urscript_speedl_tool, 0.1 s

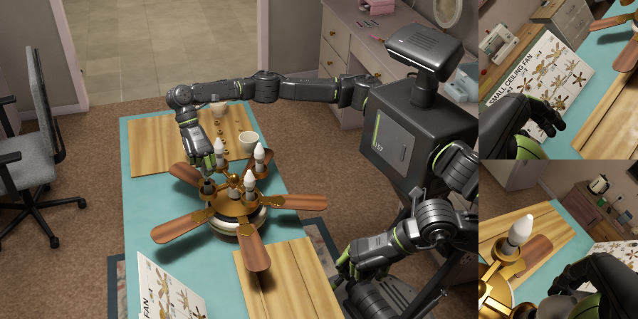R -135 928 1115, 0 100 0, 49 0 -87, 26, tips 14 26 124, 24 67 126, 6 67 125, -10 43 56, -22 42 51. L 234 852 652, 0 100 0, 98 0 -18, 48, tips 15 -15 124, 24 -78 125, 6 -79 126, -9 -40 66, -22 -39 60. Base. Camera 1220, -2 63 78, 100 4 0

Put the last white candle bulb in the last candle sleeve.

speedl(in_tool([0.000, 0.000, 0.032, 0.00, 0.00, 0.00]), a=5) # right
rq_move(225) # right
set_thumb([0.000, 0.000, 0.000]) # right
set_index([0.000, 0.000, 0.000]) # right
set_middle([0.000, 0.000, 0.000]) # right
set_ring([0.000, 0.000, 0.000]) # right
set_little([0.000, 0.000, 0.000]) # right
speedl(in_tool([0.000, 0.000, 0.000, 0.00, 0.00, 0.00]), a=5) # left
rq_move(126) # left
set_thumb([0.000, 0.000, 0.000]) # left
set_index([0.000, 0.000, 0.000]) # left
set_middle([0.000, 0.000, 0.000]) # left
set_ring([0.000, 0.000, 0.000]) # left
set_little([0.000, 0.000, 0.000]) # left
set_base([0.000, 0.000, 0.00])
